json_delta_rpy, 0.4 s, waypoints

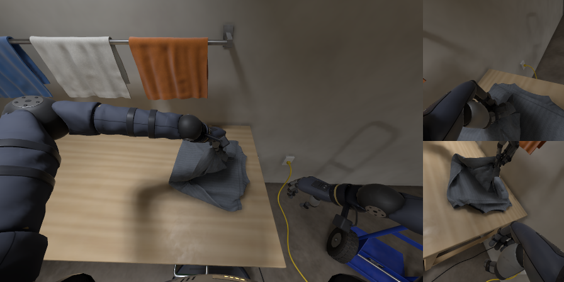R 336 -314 903, 0 0 -100, 83 56 0, 26, tips 15 26 124, 21 67 125, 4 68 125, -12 68 121, -27 70 109. L 508 -32 984, 0 -13 -99, -83 55 -7, 0, tips 14 -39 125, 19 -55 127, 4 -54 125, -13 -47 122, -28 -49 109. Base. Head 0 46. Camera 131 0 1424, 70 0 -72, 0 -100 0

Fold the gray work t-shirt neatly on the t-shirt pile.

{"right": {"position": {"x": 0.0, "y": 0.1, "z": 0.0}, "grip": 0.28, "thumb": {"thumb_x": 0.1, "thumb_y": -0.3, "thumb_z": 0.1}, "index": {"index_x": 0.0, "index_y": -0.1, "index_z": 0.1}, "middle": {"middle_x": 0.0, "middle_y": -0.3, "middle_z": 0.3}, "ring": {"ring_x": 0.0, "ring_y": 0.4, "ring_z": 0.0}, "little": {"little_x": 0.1, "little_y": 0.5, "little_z": 0.0}}, "left": {"position": {"x": 22.5, "y": 17.7, "z": 2.9}, "rotation": {"roll": -2.2, "pitch": -0.1, "yaw": -1.8}, "thumb": {"thumb_x": 4.5, "thumb_y": -36.4, "thumb_z": -18.4}, "index": {"index_x": 0.3, "index_y": 21.3, "index_z": -9.3}, "middle": {"middle_x": 0.6, "middle_y": 9.2, "middle_z": -4.6}, "ring": {"ring_x": 0.2, "ring_y": 0.7, "ring_z": -0.3}, "little": {"little_x": 0.1, "little_y": 0.0, "little_z": 0.0}}}
